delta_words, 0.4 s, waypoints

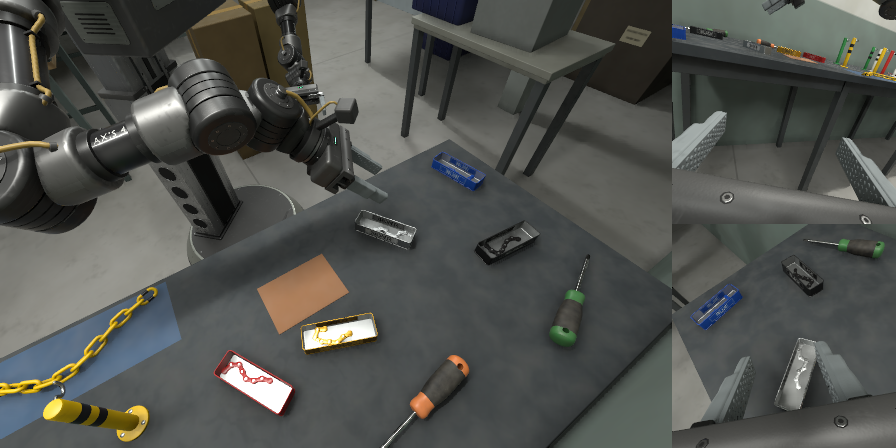R 46 364 379, 75 66 3, 4 0 -100, 60. L -130 523 865, 16 7 -99, -99 0 -16, 110. Camera 507, -5 78 62, 100 6 0

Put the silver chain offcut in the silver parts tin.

R left 26 up 31 away 10 tipaway 0 L right 0
